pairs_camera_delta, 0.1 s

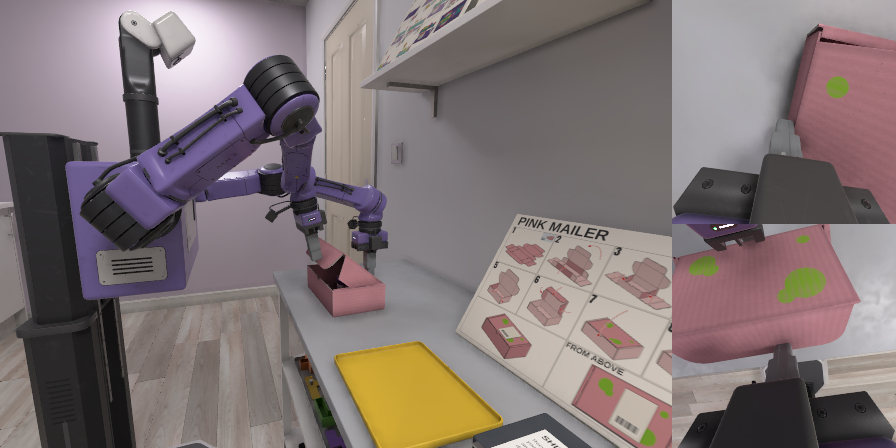R -53 83 857, 20 95 23, 35 15 -92, 0. L 98 142 945, 1 99 17, -94 7 -34, 0. Base. Camera 362, 0 -99 -16

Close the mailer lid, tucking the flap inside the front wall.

R: position x=+14 y=+14 z=+7 rotation rx=-4.3 ry=-1.8 rz=+10.9 grip=+1 | L: position x=-1 y=+1 z=-1 rotation rx=-0.2 ry=+0.0 rz=+0.4 | base forward=+0 left=+0 turn_left=+0.0
